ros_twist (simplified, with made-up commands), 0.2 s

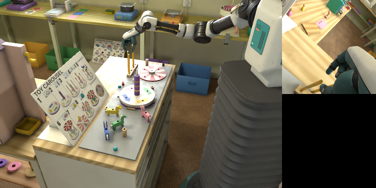R 508 -583 997, 4 -1 -100, 97 -25 4, 12, tips 15 27 124, 15 66 125, 6 44 74, -10 40 66, -21 39 59. Base. Camera 607 792 1652, -10 -81 -58, -99 12 0

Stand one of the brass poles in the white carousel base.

twist: {linear: {x: 0.000, y: -0.003, z: -0.093}, angular: {x: 0.00, y: 0.00, z: 0.00}}
gripper: {position: 0.013}
thumb: {thumb_x: 0.000, thumb_y: 0.000, thumb_z: 0.000}
index: {index_x: 0.000, index_y: 0.000, index_z: 0.000}
middle: {middle_x: 0.000, middle_y: 0.000, middle_z: 0.000}
ring: {ring_x: 0.000, ring_y: 0.000, ring_z: 0.000}
little: {little_x: 0.000, little_y: 0.000, little_z: 0.000}
cmd_vel: {linear: {x: 0.000, y: 0.000}, angular: {z: 0.00}}
